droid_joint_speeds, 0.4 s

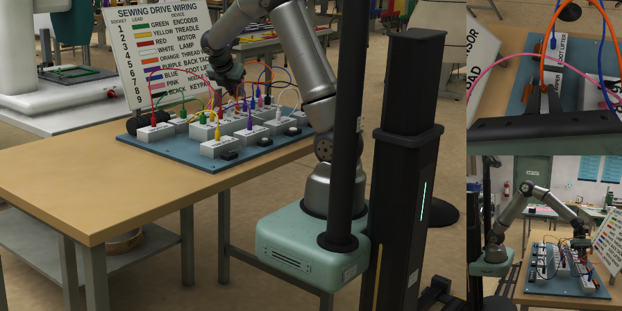R joints -1 25 -16 98 -38 46 87, 579 -234 85, 15 -59 -79, -97 -25 0, 12. Torso joints 343. Base. Camera -645 1133 539, 63 -70 -34, -74 -67 1

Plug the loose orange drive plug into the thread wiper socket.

[0.00, 0.01, 0.00, 0.00, 0.00, -0.01, 0.01, 1.00, 0.000, 0.000, 0.000, 0.000]
